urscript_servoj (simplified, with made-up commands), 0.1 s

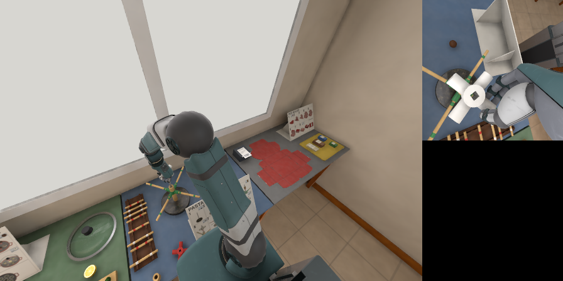R joints -20 27 107 53 162, 512 158 359, 38 33 -86, -70 -51 -51, 15, tips 15 32 124, 24 62 126, 6 62 126. Torso joints 803. Base. Camera 14 134 1001, 65 -35 -67, -48 -88 0
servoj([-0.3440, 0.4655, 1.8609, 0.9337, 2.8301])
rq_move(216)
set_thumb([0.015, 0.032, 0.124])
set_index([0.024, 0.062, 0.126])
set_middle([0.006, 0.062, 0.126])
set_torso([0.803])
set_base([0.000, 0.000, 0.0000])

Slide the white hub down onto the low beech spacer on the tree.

servoj([-0.3444, 0.4657, 1.8594, 0.9345, 2.8274])
rq_move(255)
set_thumb([0.018, 0.048, 0.119])
set_index([0.023, 0.052, 0.123])
set_middle([0.006, 0.053, 0.122])
set_base([0.000, 0.000, 0.0001])
